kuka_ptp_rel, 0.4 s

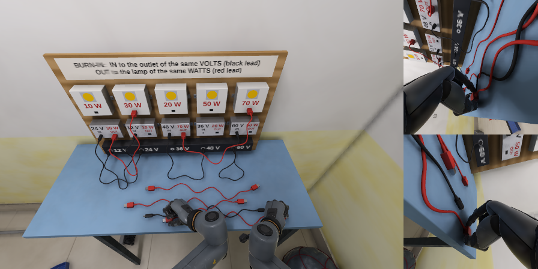R joints -15 33 -44 100 -51 -76 62, 389 -294 17, 6 -66 -75, 97 -12 19, 9, tips 14 29 123, 25 64 125, 6 44 75, -13 41 67. L joints -6 -1 -49 79 -61 -100 68, 371 130 18, -16 63 -76, -87 -45 -19, 8, tips 15 -29 124, 25 -64 126, 6 -44 75, -13 -40 66. Torso joints 820. Base. Camera 128 3 726, 70 2 -72, 3 -100 0

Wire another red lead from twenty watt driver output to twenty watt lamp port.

R: GRIP(0.0)
R: SET_thumb({thumb_x 0.3, thumb_y 3.6, thumb_z 0.0})
R: SET_index({index_x 0.6, index_y -4.9, index_z 0.2})
L: PTP_REL {A1 0.03, A2 -0.16, A3 0.04, A4 -0.09, A5 0.06, A6 -0.13, A7 -0.15}
L: GRIP(0.0)
L: SET_thumb({thumb_x 1.0, thumb_y -4.0, thumb_z -1.2})
L: SET_index({index_x 0.8, index_y 2.3, index_z -1.4})
